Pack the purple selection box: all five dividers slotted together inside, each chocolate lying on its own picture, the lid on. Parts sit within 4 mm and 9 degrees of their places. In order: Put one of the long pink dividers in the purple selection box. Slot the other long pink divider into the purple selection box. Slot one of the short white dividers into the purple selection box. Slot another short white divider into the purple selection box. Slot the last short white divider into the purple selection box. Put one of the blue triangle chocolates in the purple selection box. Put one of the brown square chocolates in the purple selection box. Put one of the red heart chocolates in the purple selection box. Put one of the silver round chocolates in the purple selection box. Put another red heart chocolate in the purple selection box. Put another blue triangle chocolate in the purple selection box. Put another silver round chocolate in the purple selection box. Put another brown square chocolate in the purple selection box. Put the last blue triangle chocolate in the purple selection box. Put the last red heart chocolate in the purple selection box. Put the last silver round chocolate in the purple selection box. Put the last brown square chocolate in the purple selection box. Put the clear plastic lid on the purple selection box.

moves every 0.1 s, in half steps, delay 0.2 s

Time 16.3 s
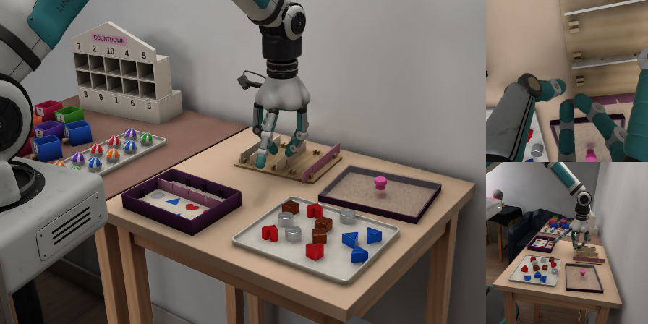C525 R518637562498600497599501485016t500484647i613463629m510513646r491513647l388464629e461519500

R545510517503536497500i499500500
R519512506503522497500
R506506502501510498500i500500499
R500500500i502499498
Ri502499498
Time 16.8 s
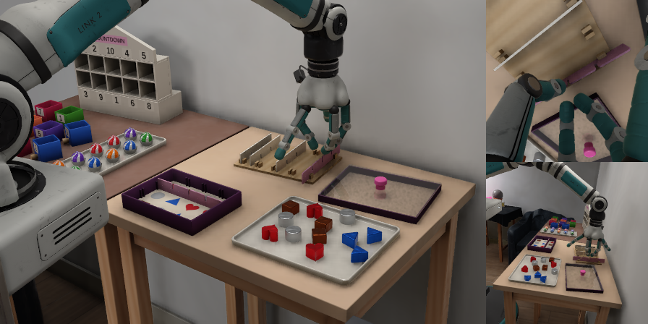C525 R535640569499600500585501447016t500484647i611464631m510513646r491513647l388464629e470533504

hold
Ri504499496
Ri504499496
R499506497
R501520498
R501528498i503499498
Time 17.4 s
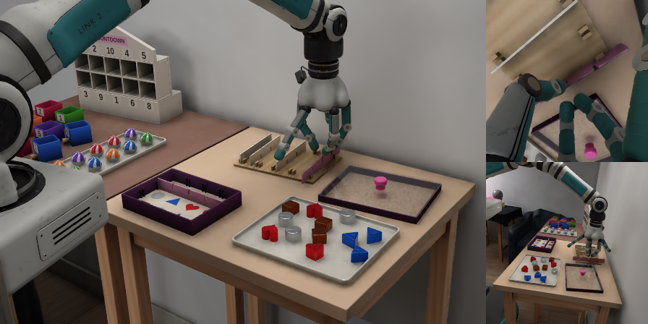C525 R536640569500600500584500446016t500484647i610464632m510513646r491513647l388464629e470534504

R498524499
R498514499t500503500m498498500r502497500
R498506499t500505500m497496500r503496500
R499502497t500505500i501500499r503496500
Rt500505500m497496500r504496500
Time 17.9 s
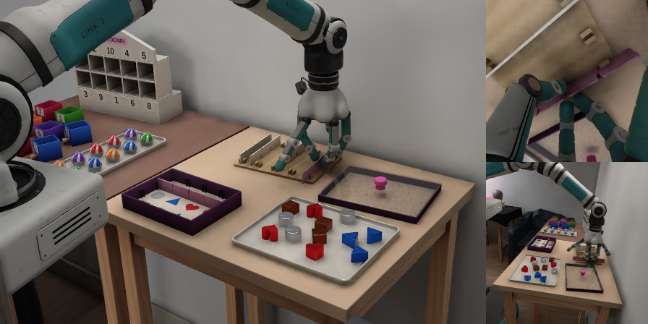C525 R536646569500600500584500446013t500486647i612464630m509513647r491512647l388464629e471537505

Rt500505500m497496500r504496500
Rt500505500m496496500r505494502
Rm495494501
Rt500502498r503496496
Rt500504497i497501503m496496496r505494493l503501503
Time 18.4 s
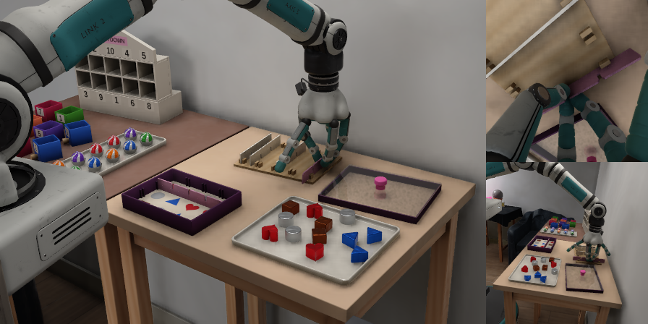C525 R536647569500600500584500446003t500492647i613464629m507508648r494508651l388464629e471537505

Ri496501504l504501504
Ri495502505l505502505
Ri494502505l506502505
Ri497501503l504501503
R498494499
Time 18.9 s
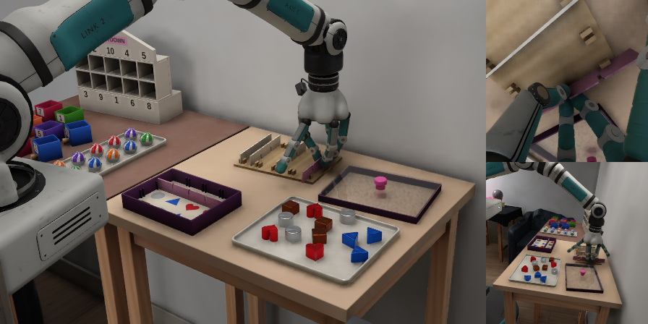C525 R536647569500600500584500446002t500492647i609465633m507507648r494507648l391465633e471537505

R498488499i498500501l503501502
R501478498i499500500l503501502
R501464498i499500501l503501502
R482458490503486499500i497501502
R450460474502462501500
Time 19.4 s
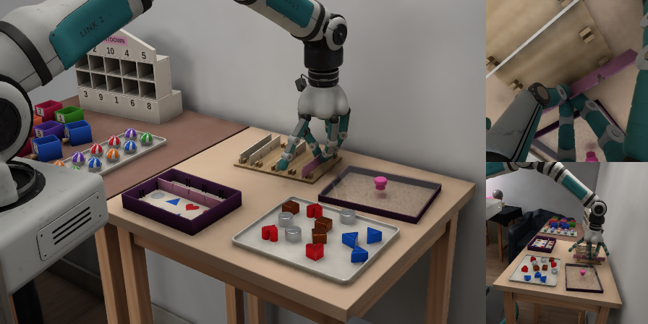C525 R536643569500600500584500446002t500492647i605466636m507507648r494507648l397467637e471536505

R422470458500448500500i499500500
R407482449498444499500i499500500
R397490445500446500500
R396494444500448500500
R396496444500450500500
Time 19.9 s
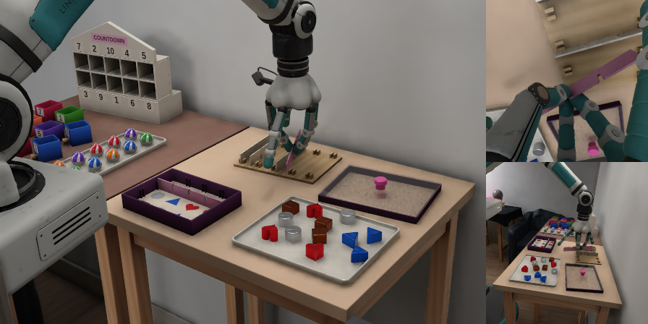C525 R518636560500600500599500484002t500492647i602467637m507507648r494507648l398467638e461518498

R396496444499452502500
R396498444499452502500
R396500444497452501500
R398502443497450501500
R400504444499448502500
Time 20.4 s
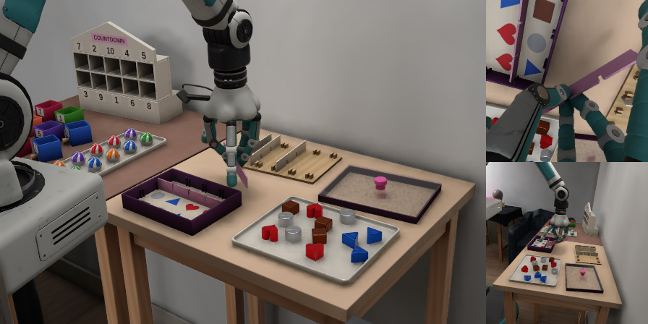C525 R488635544501600501595499532002t500492647i601467638m507507648r494507648l398467638e446500489

R407506449499450502500
R421508457499452502500
R445512470500460500500
R474518484500476500500
R492516492499488502500
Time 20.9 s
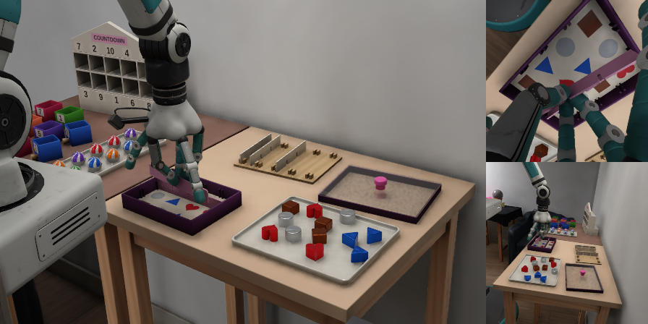C525 R465637532500600500572500569002t500492647i601467638m507507648r494507648l398467638e433492480

hold
R501500498
hold
hold
R502502501
R504506502500498500500
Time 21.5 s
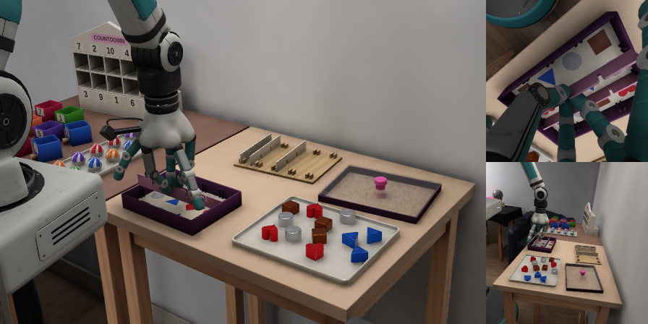C525 R461640530500600500563500577002t500492647i601467638m507507648r494507648l398467638e433492481

R504506502
R503506499
R503508499
R502508501
R502506501
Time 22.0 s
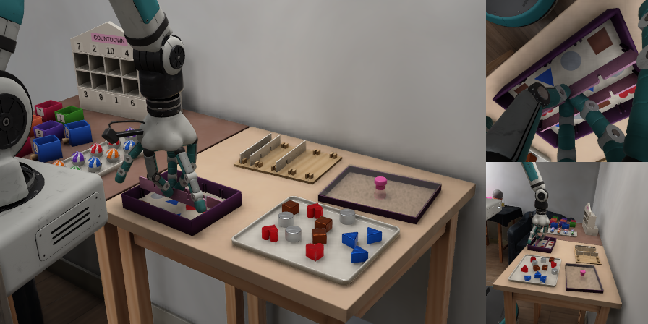C525 R462642531500600500563500578002t500492647i601467638m507507648r494507648l398467638e434493483

R502506501
R501506498
R500506496
hold
hold
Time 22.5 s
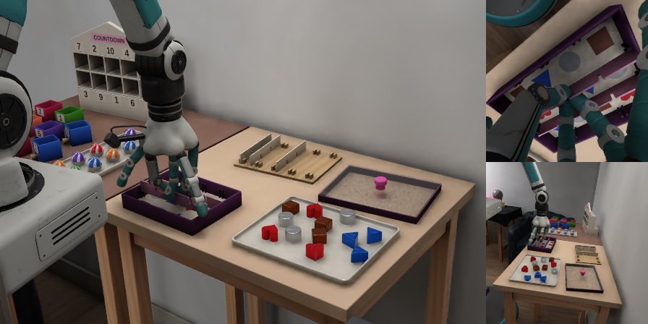C525 R462644531500600500563500578002t500492647i601467638m507507648r494507648l398467638e435495485

hold
R501504498
R501510498
R501512498
R499512497t500503499m497498498r503496498
Rt500501499m499499499r501499499
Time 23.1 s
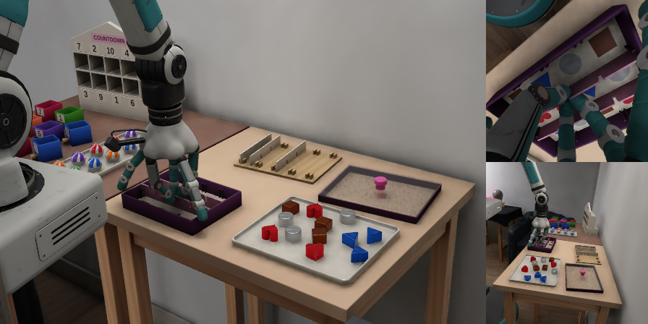C525 R462646531500600500563500578002t500492647i601467638m507507648r494507648l398467638e436496486

Rt500499500m501500500r500500499
Rr500501500
Rt500499500m500501500r500501500
Rt500499500m500501500r499501500
Rt500497500m501503500r498502500
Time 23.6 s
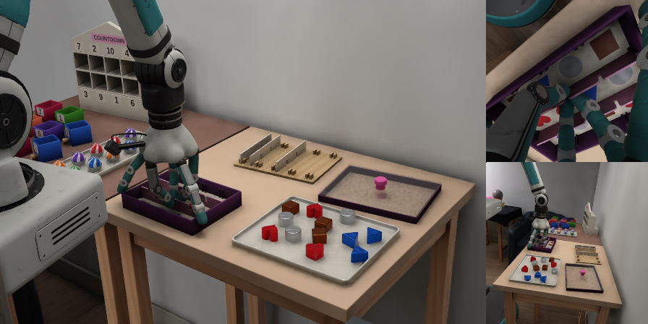C525 R462648531500600500563500578004t500491647i601467638m508508648r493508648l398467638e437496487

Rt500495500i504499498m502504499r497504499l497499498
Ri507498495m501503499r498503499l493498495
Ri508498494r499502499l492497493
R501498498i507498494m499500500l493498494
Rr501500500
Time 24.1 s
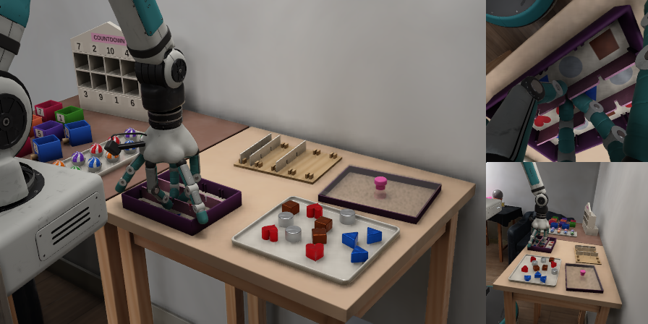C525 R462648531500600500563500578013t500486647i606465635m509512647r491511647l394465635e437496487

R501496498r501500500
R501494498l498499499
R501490498t500499500i501500499m500501500r500501500
R499474497t500498500m501502500r499502500
R504460502500494500500
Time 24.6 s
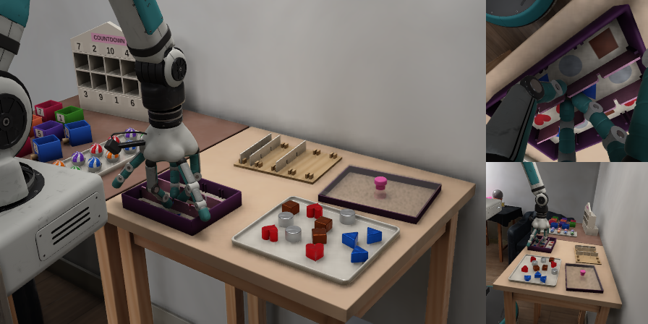C525 R462647531500600500563500578012t500486647i612464630m508511647r492511647l387463629e437496487

R532460522502466501500l499500499
R561470546500436500500
R582482563500426500500
R590490574500428500500l498499498
R594492575500430500500
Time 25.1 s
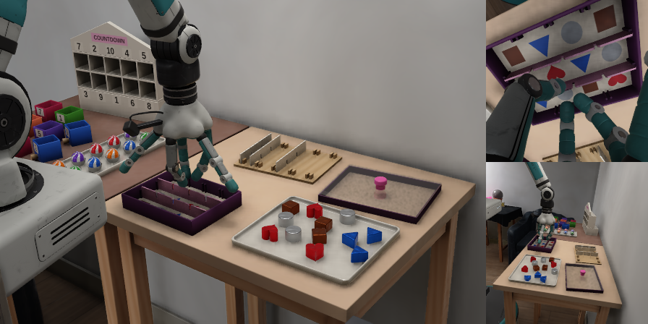C525 R471638538500600500534500594016t500484647i612464629m509513647r491513647l389464631e437495484

R596494576501432498500
R594496575501432498500
R594496575501432498500
R594498575503432499500
R590500574503432499500
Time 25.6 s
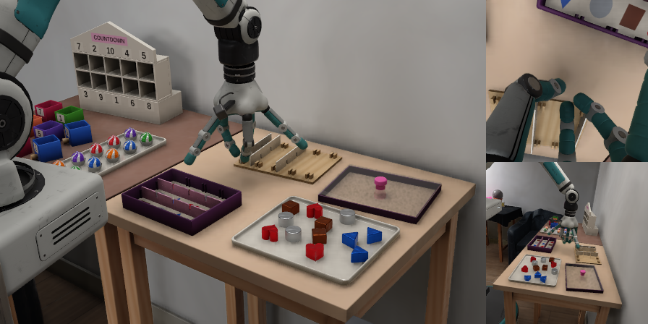C525 R498637560499600499468500595016t500484647i612464629m509513647r491513647l387463629e450507496

R581502565503434499500
R565504552503440499500
R539508530501458498500
R517512512502476496500
R503506503503488499500
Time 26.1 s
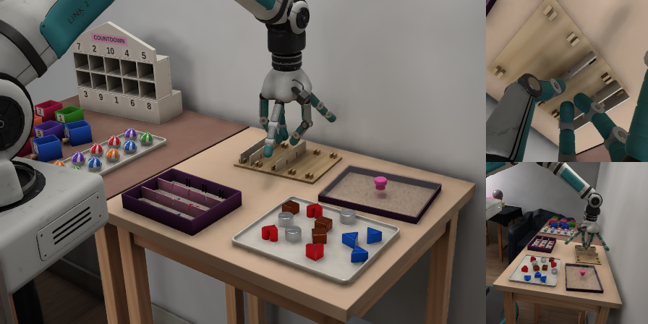C525 R519638578499600500420499560016t500484647i612464629m509513647r491513647l387463629e462527507

R498500499
hold
hold
R499514497501502498500
R499528497
R499528497
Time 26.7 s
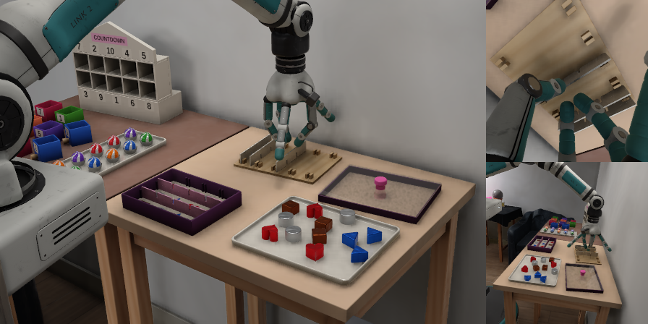C525 R520640579499600500416499554016t500484647i612464629m509513647r491513647l387463629e463530508

R501518498t500503500m498497500r502498500
R501510498t500506500m496495500r503495500
R500504500m496495499r503495499
Rt500506499m496494499r504494499
R499498497t500506499m496494501r504495499
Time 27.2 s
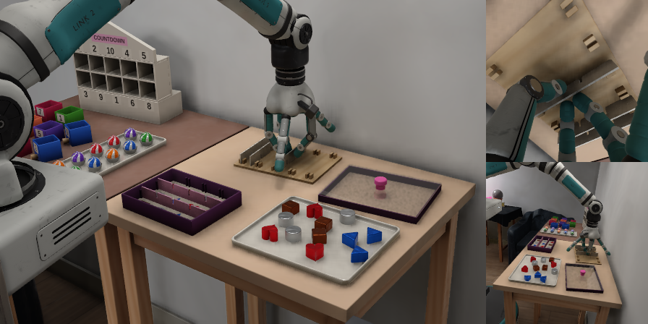C525 R520646579500600500416500554012t500487647i612464629m508511648r492512647l387463629e464533509

Rt500505500m495494502r505495501
Rt500501499m496496500r505495501
Rt500503497i497501503m496496494r504497496l502501501
Ri496501504l503501503
Ri494502505l504501504
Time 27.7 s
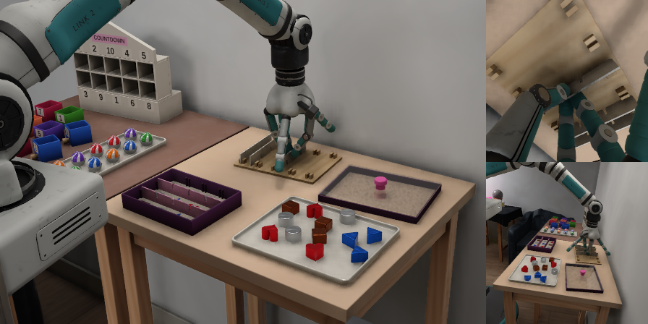C525 R520646579500600501416500554002t500492648i612464629m506507651r493507650l387463629e464533509

Ri494502505l502501502
Rt500502499m496496497
Ri496501503l501501501
Ri496501502
R498492499i497501502l501500501
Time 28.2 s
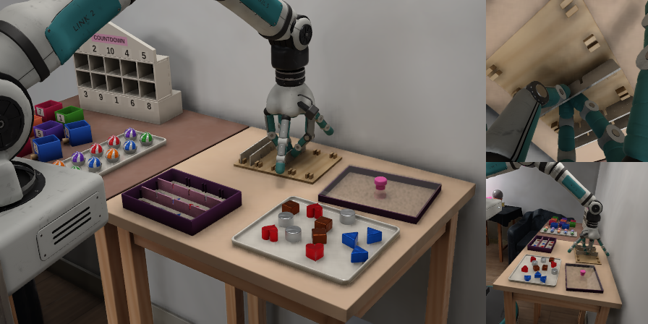C525 R520646579500600501416500554002t500492646i605466636m507507648r494507647l392465634e464533509

R499484497
R499472497
R496462494
R477460473500502500500
R455462448500504500500
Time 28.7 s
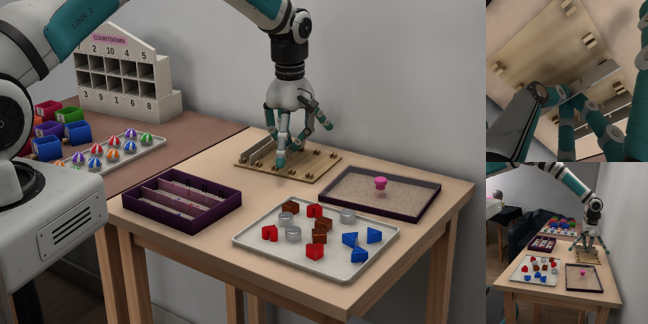C525 R520642578500600501416500554002t500492646i602467638m507507648r494507647l393465635e463531509

R438472427500504500500
R428484419499504502500
R425494416497506501500
R423496415498506499500
R424498413500504500500
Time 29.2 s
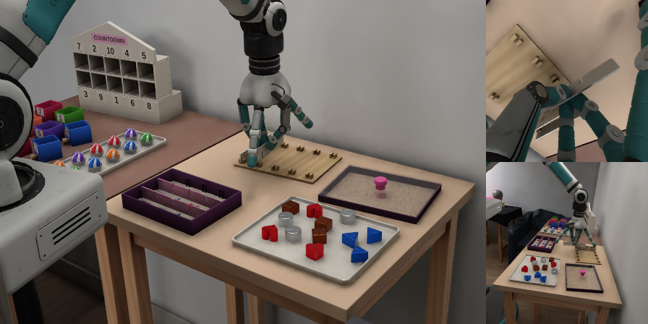C525 R505635562500600501418500557002t500492646i602467638m507507648r494507647l394465635e455513499

R426498414499504502500
R427502416499504502500
R428504419499504502500
R437506429497504501500
R451508442497504501500
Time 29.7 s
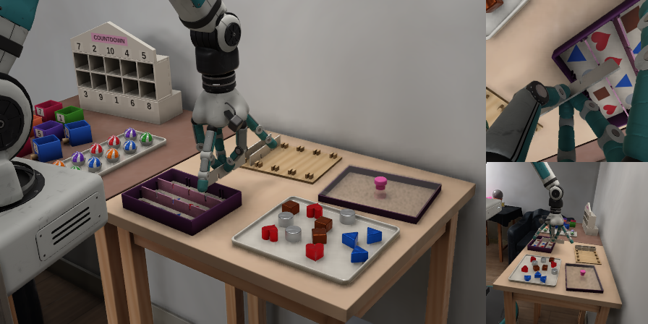C525 R484635538501600501421500561002t500492646i602467638m507507648r494507647l394465635e443498486

R470516463499504502500
R486520481
R496514494
hold
R501498498
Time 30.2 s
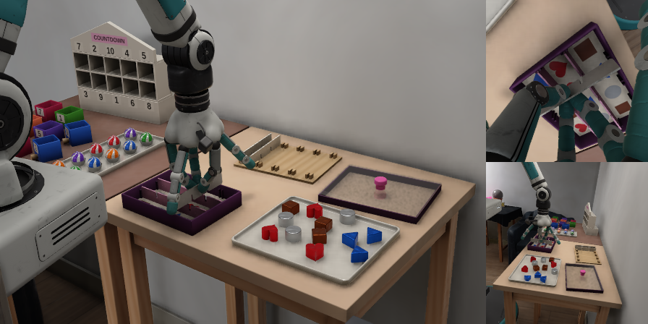C525 R475639528500600500423500563002t500492646i602467638m507507648r494507647l394465635e439494480

hold
hold
R501498498505502504500
R501500498509504510500
R501502498507504509500
R501506498
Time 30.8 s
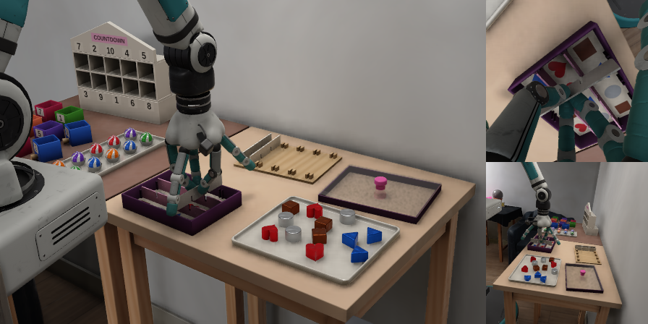C525 R475640528498600502423497564002t500492646i602467638m507507648r494507647l394465635e439494480

R498508499
R496506500
R497506501
R498508499
R498508499
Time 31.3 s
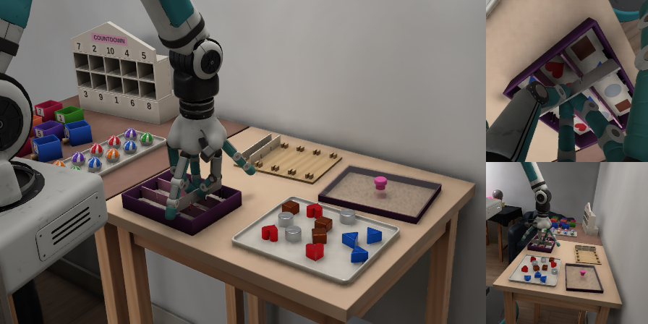C525 R474642528494600504424493565002t500492646i602467638m507507648r494507647l394465635e441495481

R496506498
R498506499
R501506498
hold
R502500496
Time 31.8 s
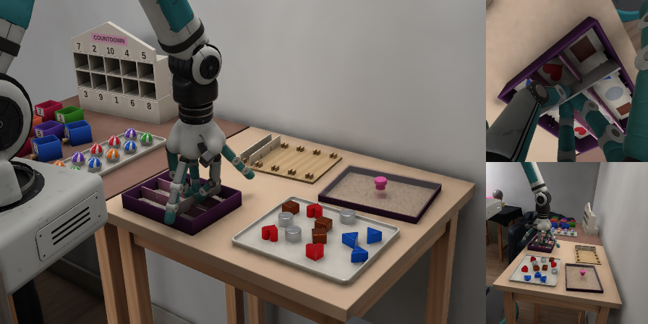C525 R474644529495600504424493565002t500492646i602467638m506507648r494507647l394465635e442496483

hold
hold
R498502499
R498504499
R501506498
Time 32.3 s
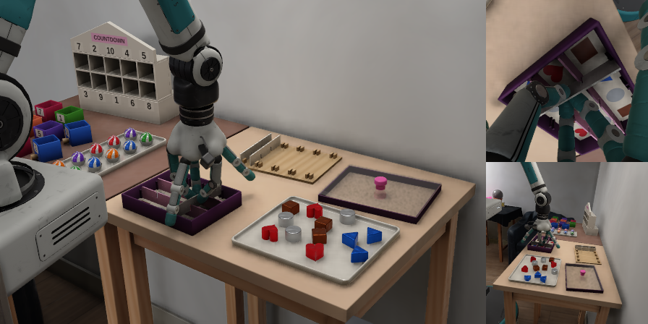C525 R474644528495600504424493565002t500492646i602467638m506507648r494507647l394465635e443496483

R501510498
R499510497
R499510497
hold
hold
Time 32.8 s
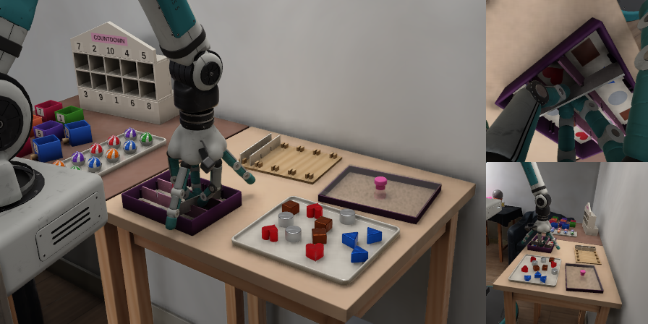C525 R474647529495600504424493565002t500492646i602467638m506507647r494507647l394465635e444497484

hold
Rt500501499m498498499r501499499
Rt500501500m500499500r501500500
R501498498t500499500m500501500r500501500
Rm500501500r499501500
Rt500499500
Rt500498500m500501499r499501500
Rt500496500m502503499r497504500
Rt500497500
Ri501500500r497504500
Rr497503501
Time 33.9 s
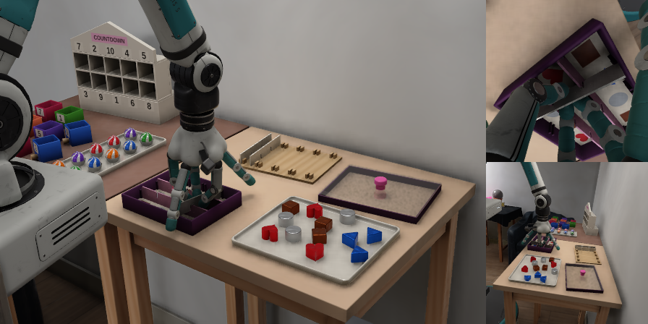C525 R474647528495600504424493565007t500489646i602467638m508508647r493509646l394465635e444497485

hold
R498498499r496503502
R498494499497500497500i501500499m501501501
R498490499493502491500i499500500
R498490499494502489500i500500499
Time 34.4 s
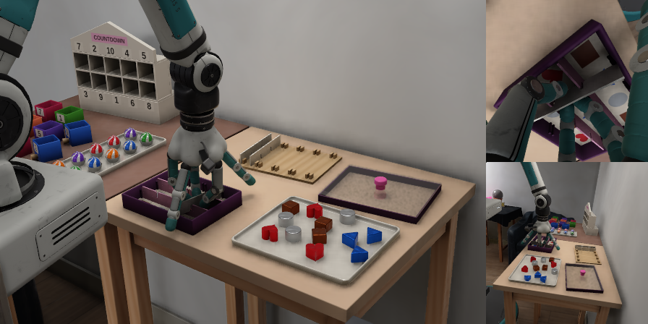C525 R474647528495600504424493565011t500487646i603467638m509510647r492511646l394465635e444497485

Rr498500501
Rr500499500
R499498497r501498500
Rt500503500i510496492m495496499r504497499l494498494
R499496497t500504500m495495499r505496499
